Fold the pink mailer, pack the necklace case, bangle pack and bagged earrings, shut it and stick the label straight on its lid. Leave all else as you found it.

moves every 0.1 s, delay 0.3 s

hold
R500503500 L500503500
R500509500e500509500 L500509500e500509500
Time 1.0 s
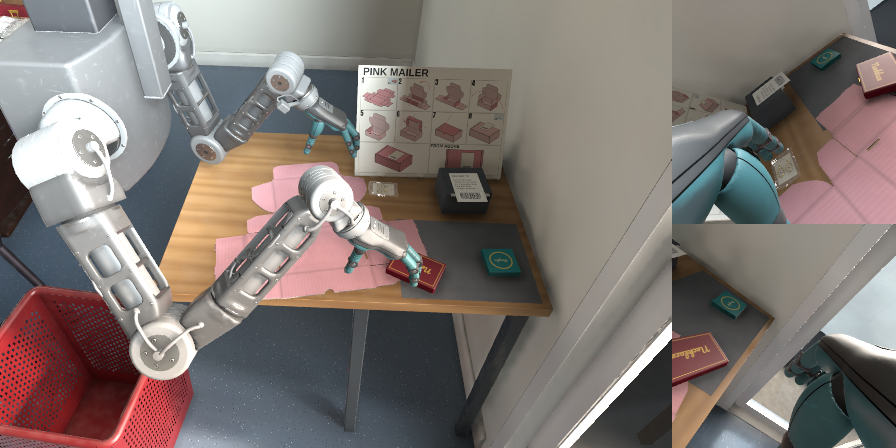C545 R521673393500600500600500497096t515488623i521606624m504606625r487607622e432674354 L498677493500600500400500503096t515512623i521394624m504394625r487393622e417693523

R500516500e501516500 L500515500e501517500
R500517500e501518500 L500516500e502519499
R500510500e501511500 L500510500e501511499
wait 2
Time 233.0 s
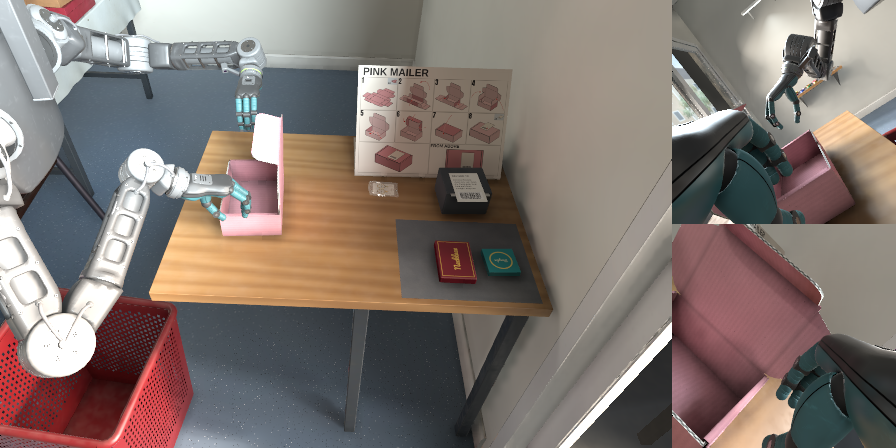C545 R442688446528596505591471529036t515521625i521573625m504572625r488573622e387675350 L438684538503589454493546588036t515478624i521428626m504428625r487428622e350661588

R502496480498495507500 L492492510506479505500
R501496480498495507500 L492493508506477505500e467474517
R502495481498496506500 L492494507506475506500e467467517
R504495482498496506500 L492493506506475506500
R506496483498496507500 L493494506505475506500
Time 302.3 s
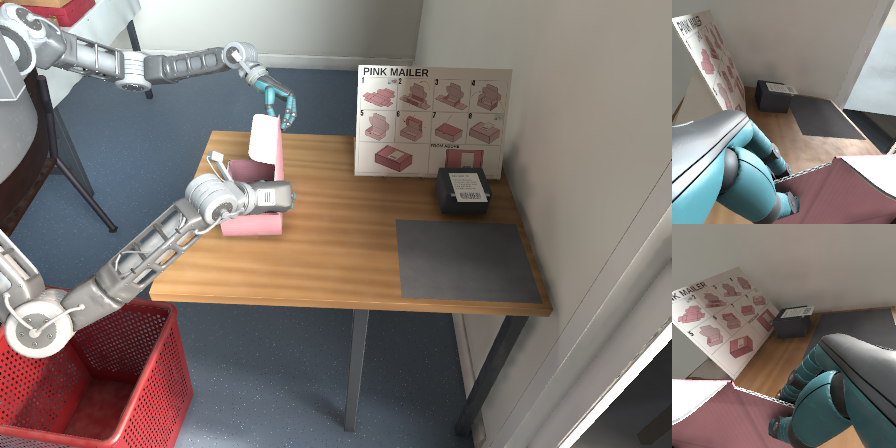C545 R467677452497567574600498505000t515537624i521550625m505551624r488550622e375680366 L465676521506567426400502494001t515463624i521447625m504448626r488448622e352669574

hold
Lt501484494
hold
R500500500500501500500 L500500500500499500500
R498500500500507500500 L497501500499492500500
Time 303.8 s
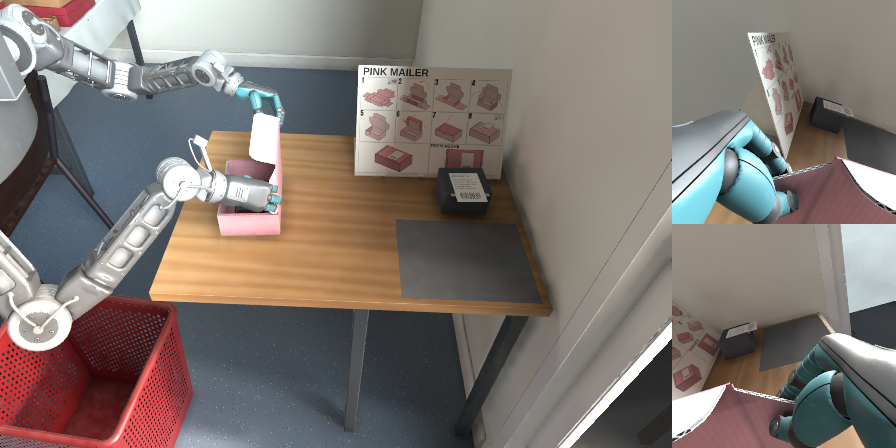C545 R464676452533565568591497458000t515537624i521550625m504551624r487551622e365690375 L460676520541565436415503448000t515461624i521448625m505449626r488449622e341677573

R492502511504517498500e496505520 L493501489496482497500
R492502512504517497500e501502514 L494501487496483497500
R493502514504517496500e504500514 L495501485496484496500
R495502516504516496500e503501520 L496500484496485496500
R496501517504514496500i499486494m501498499r500499500 L497500483496486496500
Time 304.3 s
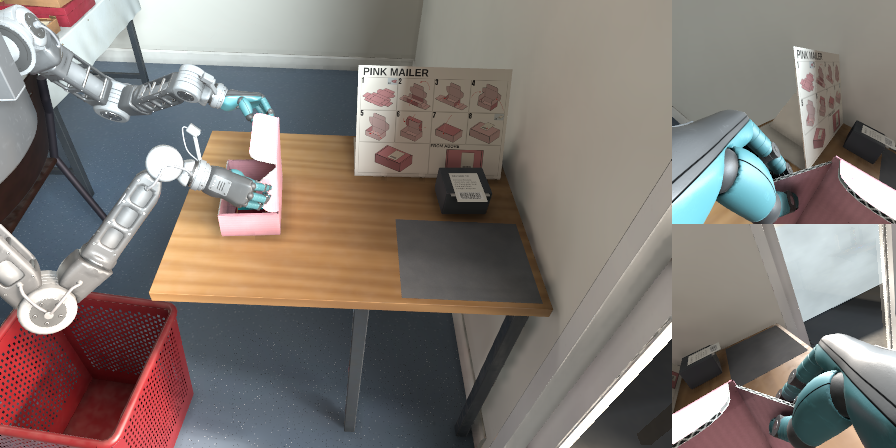C545 R459677455558560555570498429000t515538624i521551625m504550624r488548621e360696389 L457676516565559452439502421000t515461624i521447625m505449625r488450621e338689559

R498501518503511496500i499487495 L499501483497489496500
R499502517502507496500t500516494m500499500 L501501483497493496500
R497503515502502495500 L499502484498497495500
R493505513501499495500t498514495i498483494m500495499r500498499 L495505486499500494500t499486495
R490509510501497494500 L491508488499503493500
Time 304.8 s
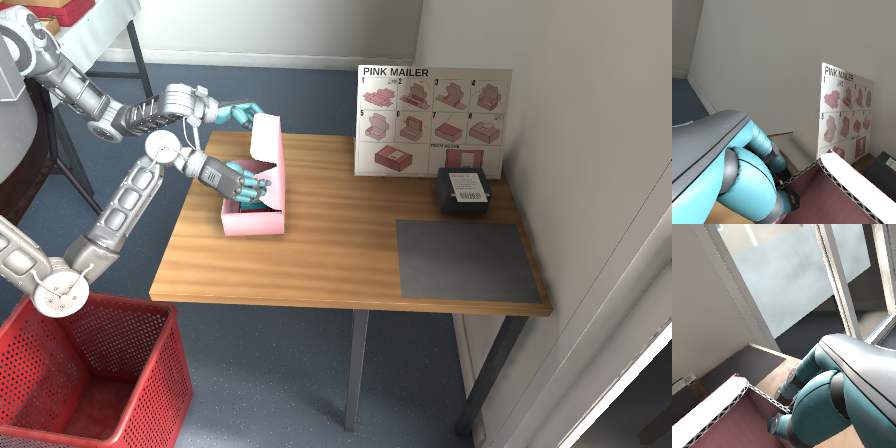C545 R459677459574553542551498414000t517539624i522555627m504552624r488547621e360696398 L456676512578553466459502409000t517461624i522444626m505447626r488452621e338694547

R487511509501497492500t498513495i498481493m501493497 L489510490499504492500t497488495
R486511509501496491500 L488510490499504491500
R486513509500496491500 L488511490499503491500
R486514508500496491500t500515494 L488513490499503491500m500512494
R486516508501496491500e490502485 L488515490500504490500
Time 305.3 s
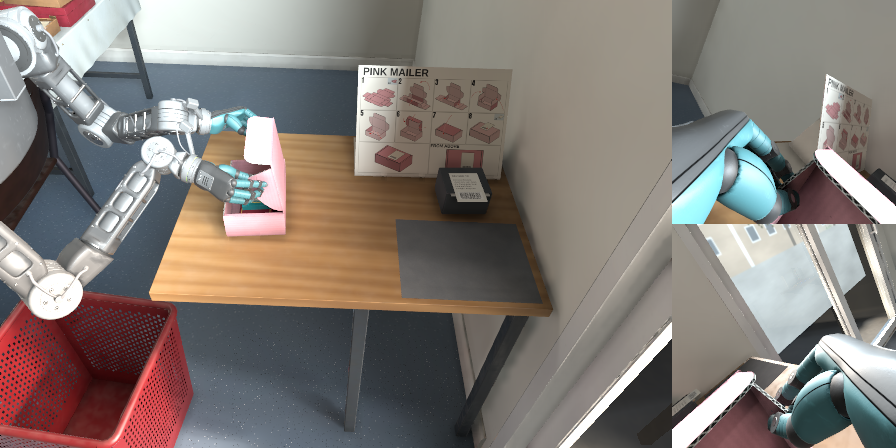C545 R455679461581542540547493412001t518540624i521558628m504554626r487547621e356698397 L453678510585542469463507407001t517460623i522442626m505445627r488452621e332696544

R486519508501496491500e491501485 L488517491500504490500
R486520507500496491500 L488519491500503490500
R487522507500496491500 L489520491500503490500e482500502
R489522508500496491500 L491520492500503491500
R493516508500496495500 L495514492500504495500
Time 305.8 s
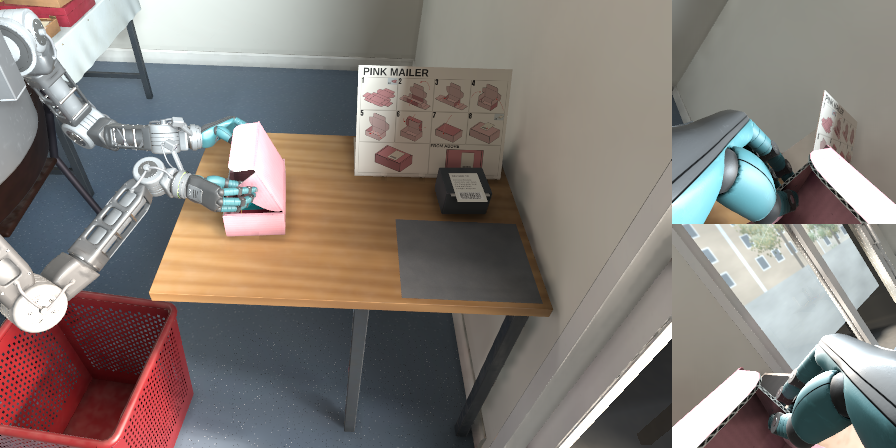C545 R449683460588526541545485412001t517541623i521559628m504555627r487546621e350699390 L447683510592526470465515408002t516460623i522442626m504445627r488452621e319698545

L499508492
R499506507 Lt499489496
hold
Rt500512495i499480493m501492496r501499500 L501505493t499491497m501511495
R497509504500497502500t499509496i499482494m501493496 L499508495500503501500t499493498i498512496m501510495r500499500
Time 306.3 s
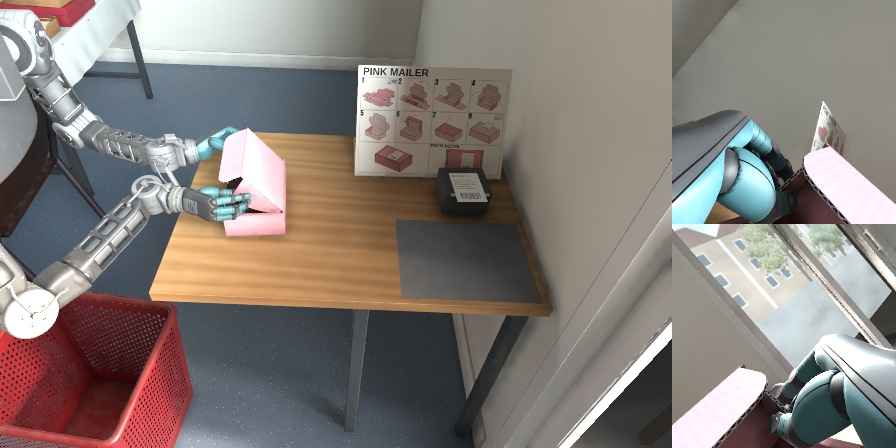C545 R446688461590514541543480412001t517541623i521560628m504555627r487546621e347699386 L444688509594514469467520408002t515460623i522441627m503445627r488452621e313698545

R495512502500497501500t499507498i499483495m500494497 L496511497500503500500t499495498i498511496
R495513500499497501500t499506498i499484495r500499500 L496512499t499496499i499510497m501509496
R496511498t499505498i499486495m500496498 L497510501t500496499i499509497m501508496r499499501
R498508498t500505498i498488496m500498499 L498507502t501496499
R499505499i498490497 L500504502t501496499
